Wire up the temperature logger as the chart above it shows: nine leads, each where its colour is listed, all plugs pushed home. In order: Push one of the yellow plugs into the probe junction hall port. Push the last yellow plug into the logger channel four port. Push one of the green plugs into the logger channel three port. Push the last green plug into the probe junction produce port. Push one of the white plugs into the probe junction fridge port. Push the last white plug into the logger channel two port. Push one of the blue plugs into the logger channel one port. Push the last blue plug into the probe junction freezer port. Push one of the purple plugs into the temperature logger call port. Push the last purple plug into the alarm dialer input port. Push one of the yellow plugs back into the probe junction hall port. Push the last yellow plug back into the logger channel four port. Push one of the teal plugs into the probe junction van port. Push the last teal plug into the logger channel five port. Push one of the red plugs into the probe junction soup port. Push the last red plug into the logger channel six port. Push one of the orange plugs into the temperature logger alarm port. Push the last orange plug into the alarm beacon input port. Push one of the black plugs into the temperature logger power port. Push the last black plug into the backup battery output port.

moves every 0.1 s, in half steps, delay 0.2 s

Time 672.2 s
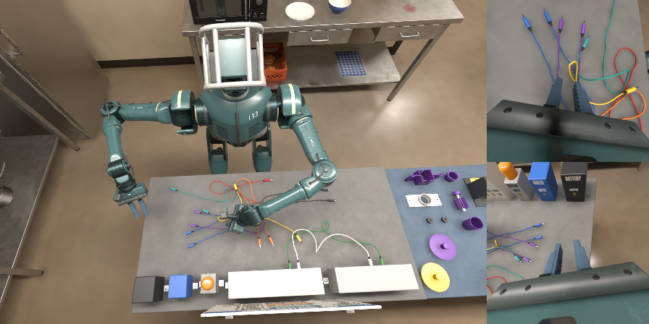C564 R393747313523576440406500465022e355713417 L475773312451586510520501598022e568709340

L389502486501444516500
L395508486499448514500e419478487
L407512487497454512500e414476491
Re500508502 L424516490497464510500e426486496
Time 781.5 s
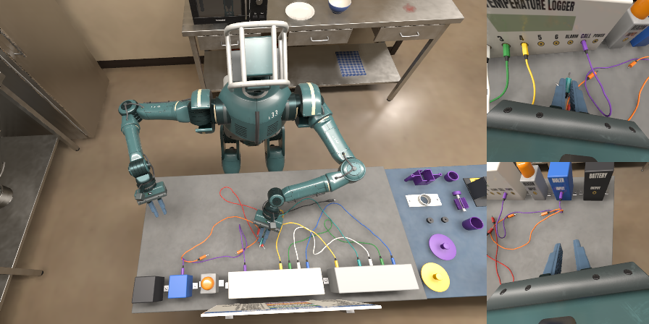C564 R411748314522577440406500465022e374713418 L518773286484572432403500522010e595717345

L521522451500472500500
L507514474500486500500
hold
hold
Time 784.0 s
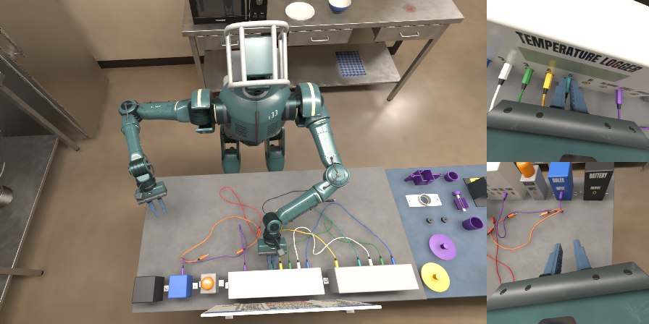C564 R411748314522577440406500465022e374713418 L524778266504573432400500495010e584720342

L500500504
hold
hold
L498498502500500500512
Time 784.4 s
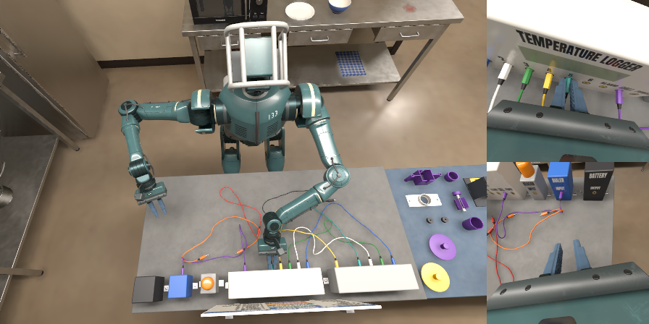C564 R411748314522577440406500465022e374713418 L524778266504571430400500495010e585720342

hold
hold
L502500500
L502498502
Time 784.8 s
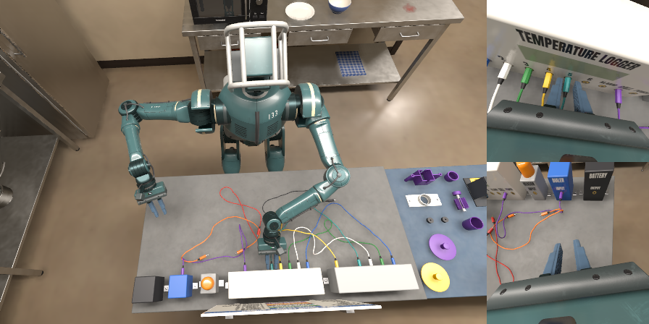C564 R411748314522577440406500465022e374713418 L524778266504571430400500495022e585720343

L499482516500502500500
L496466532500506500500
L493456560502510500500e538470506
L489460586504514500500e545470511
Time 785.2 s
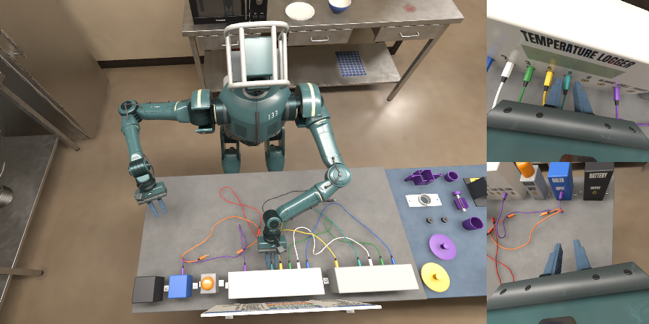C564 R411748314522577440406500465022e374713418 L524775269502571430400500497022e587719343

L484476603504520498500e541480512
L482494609506522498500e537494514
L480512611506522498500e531504514
L480520609506524498500e525512513
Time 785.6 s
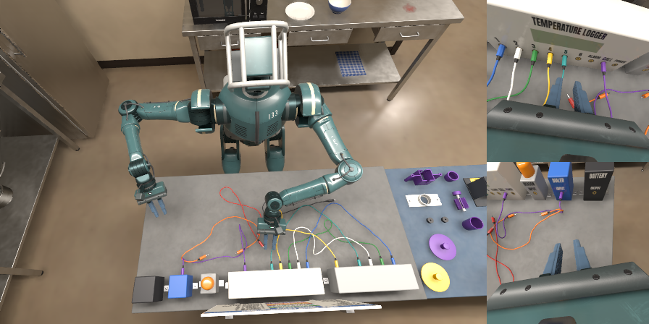C564 R411748314522577440406500465022e374713418 L521769289494573432400500510022e596714345

L480526599506522498500e517516511
L481528581506520500500e506512506
L483530555504516500500e504514504
L488528531504512498500e500514502
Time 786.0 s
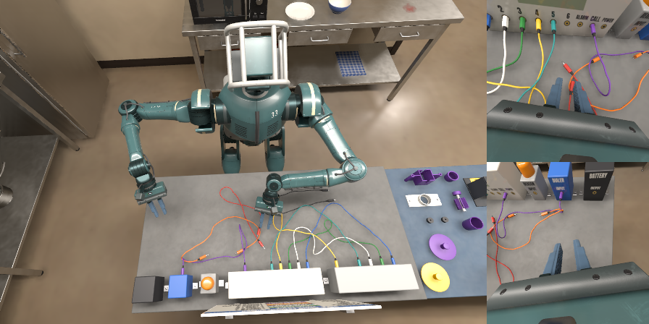C564 R411748314522577440406500465022e374713418 L517774309483576437403500525022e600717348

L493518514502508498500e496506500
Le500500500
hold
hold
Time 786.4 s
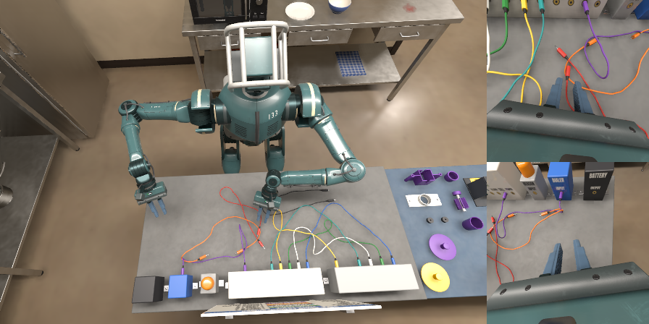C564 R411748314522577440406500465022e374713418 L515777314480577439405500531022e600718348

L495504482500496500493
L488508463500494500500
L484520457500494502500
L486532461500494502500
L494538472
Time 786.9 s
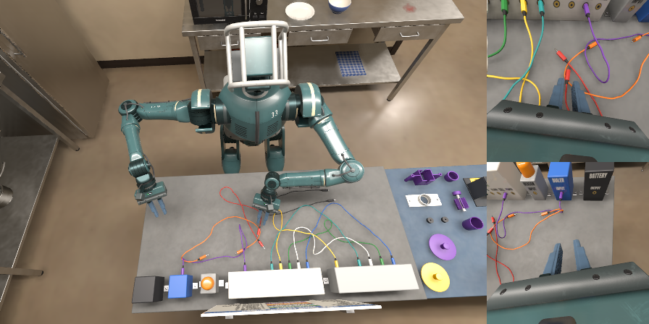C564 R411748314522577440406500465022e374713418 L513779309482577438404500529015e596720347

L495536484500498500500
L498530494
L498522498
hold
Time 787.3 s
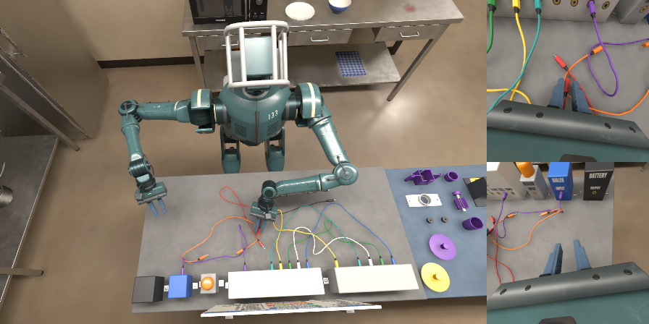C564 R411748314522577440406500465022e374713418 L512786304483577438403500526015e594725347

hold
L500500500
L500500500500500500485
hold
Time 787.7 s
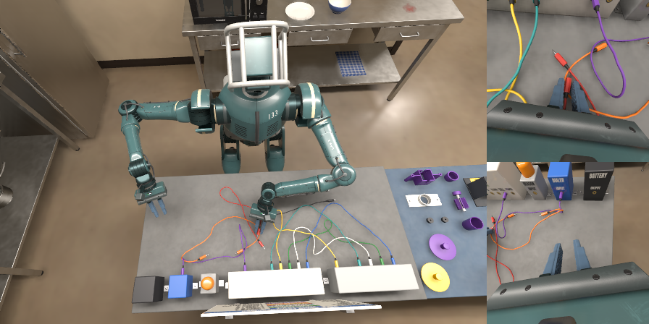C564 R411748314522577440406500465022e374713418 L512788304483576438403500526015e593725347

hold
hold
hold
hold
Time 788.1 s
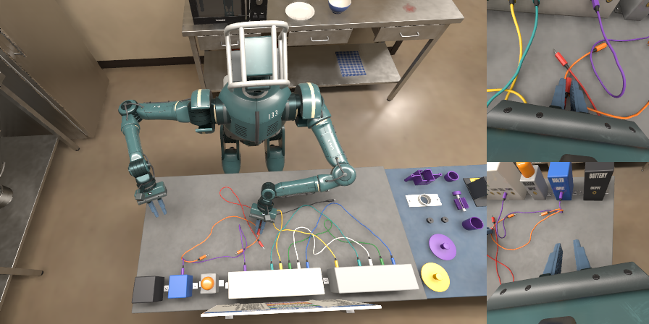C564 R411748314522577440406500465022e374713418 L512788304483576438403500526011e593725347

hold
hold
hold
hold
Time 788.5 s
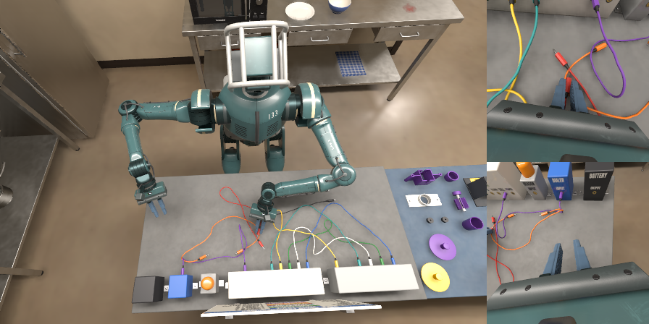C564 R411748314522577440406500465022e374713418 L512788304483576438403500526011e593725347

hold
hold
hold
L506488526500502500500e512488501
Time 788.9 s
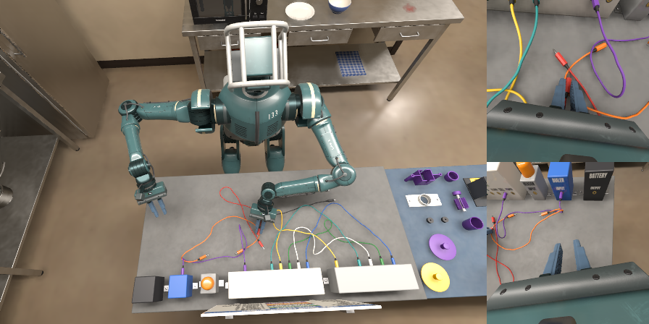C564 R411748314522577440406500465022e374713418 L512788304483576438403500526011e593725347

L513470553498506500500e526482505
L516434571494512502500e539468510
L512402573490516503500e543454511
L503374558486522505500e543440511
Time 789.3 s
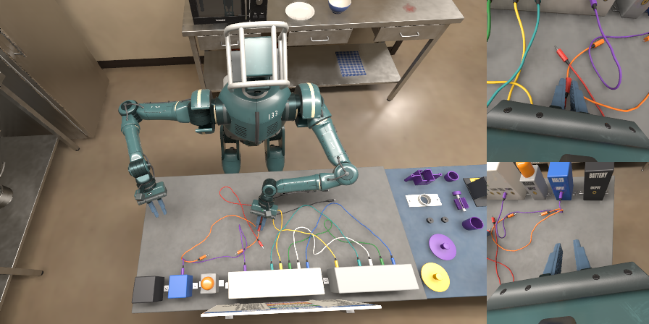C564 R411748314522577440406500465022e374713418 L513784311481576437404500529011e598722348

L494360540484526505500e539430510
L487352519482526507500e537422512
Re500500500 L483350509481526509500e533418516
L482348501483524511500e531418522
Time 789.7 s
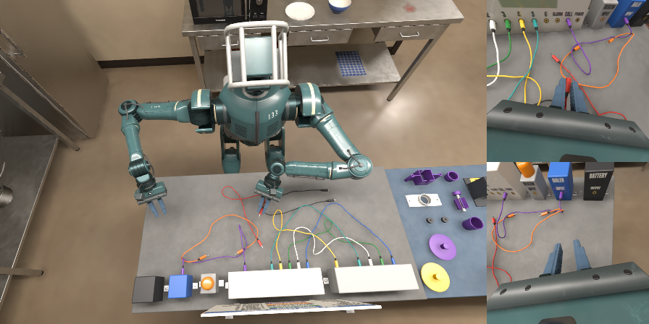C564 R411748314522577440406500465022e374712418 L513757321468568434410500544011e607708350

L482350499483524511500e528422528
L482350495483522511500
L482350495485520511500
L482350495487520511500e514444527
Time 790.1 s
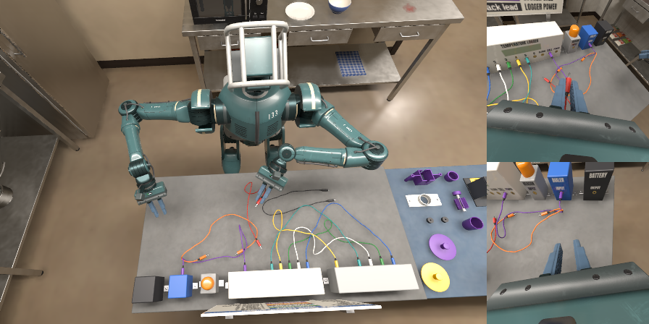C564 R411748314522577440406500465022e374713418 L510729322453558434418500557011e611695354

L484348493487518511500e508442527
L486350495487516511500e503450522
L484350497487516511500e495456514
L484352497489514511500e487458509
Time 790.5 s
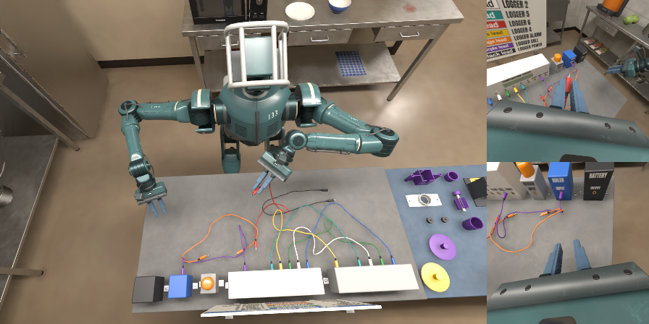C564 R411748314522577440406500465022e374713418 L506694320439547436428500569011e614680361

L488352497489512511500e482458505
L490360499491510510500e478462503
L492372502491510510500e474464500
L492386502494508508500
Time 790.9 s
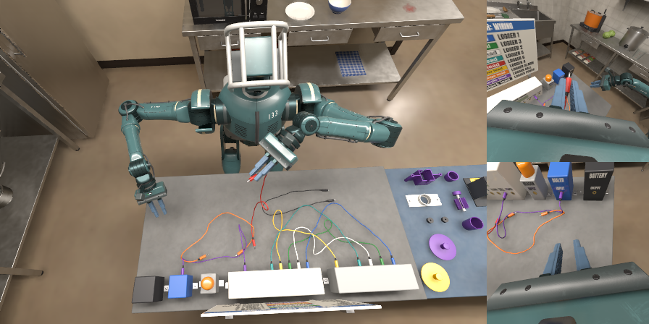C564 R411748314522577440406500465022e374713418 L503663319429537440435500576011e610671362

L494400502496506508500
L496412502496504506500
L498422502496502504500
L498428502496502504500
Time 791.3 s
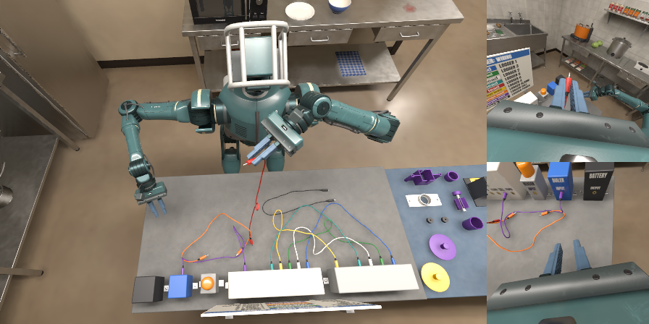C564 R411748314522577440406500465022e374713418 L502640320424531443439499580011e604664362

L496436502498502504500
L498438502498502504500
L498440502498502504500
L498440502498502504500
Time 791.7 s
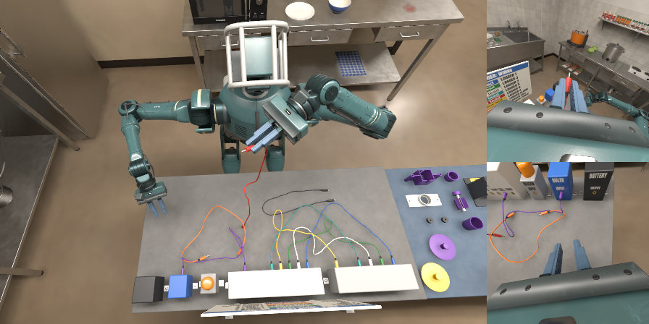C564 R411748314522577440406500465022e374713418 L501625320423528443441500581011e599658362

L498438502498500504500
L498436502498500504500
L498430502
L498422502496500502500
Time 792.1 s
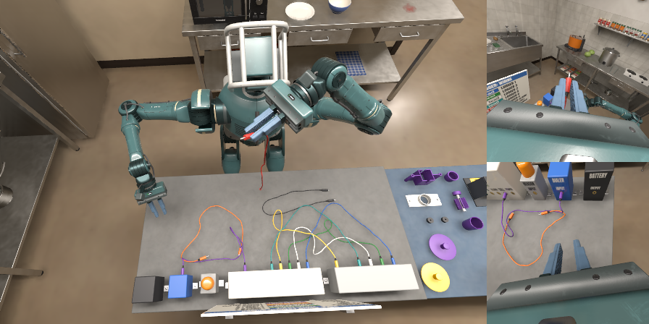C564 R411748314522577440406500465022e374713418 L501612320422525443441499581011e592653364

L498416502496500504500
L498416502
L500428502
L500456500
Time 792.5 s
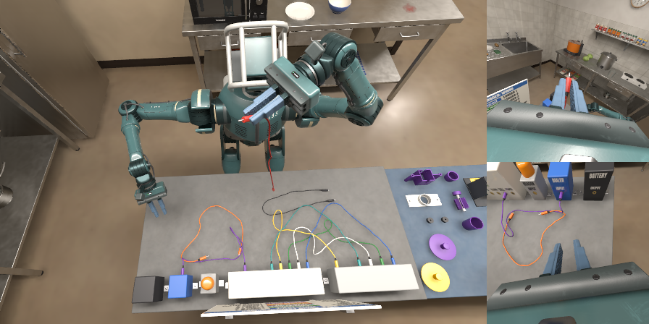C564 R411748314522577440406500465022e374713418 L500595321421523444442500581011e581644368

L500484500
hold
L502500498500500502500
hold
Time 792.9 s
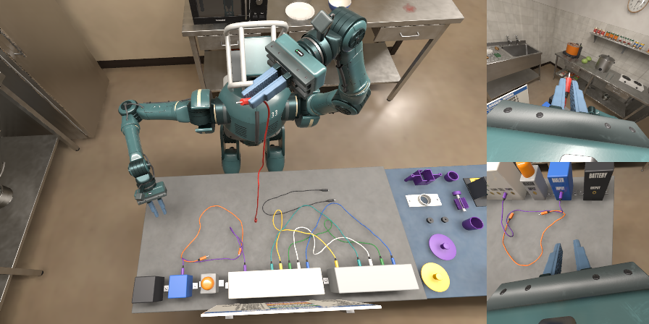C564 R411748314522577440406500465022e374713418 L500588321421523443442500581011e575641371

hold
hold
hold
hold
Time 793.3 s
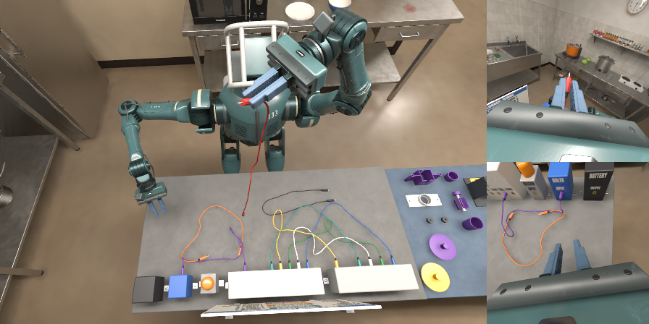C564 R411748314522577440406500465022e374713418 L500588321421522443442499581011e576641371

hold
hold
hold
L502532500
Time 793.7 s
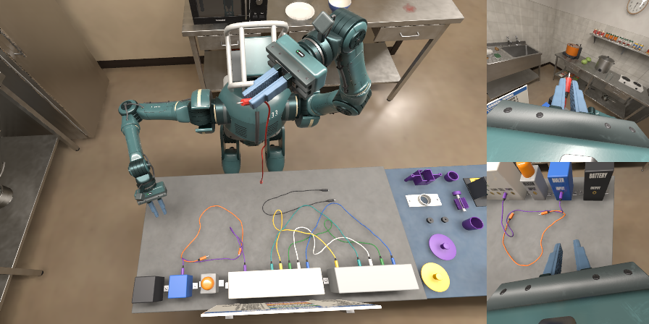C564 R411748314522577440406500465022e374713418 L500588321421522443442499581011e576641371

L504568498500498500500
L514608493500496498500
L521628491502496496500
L529642490504492496500
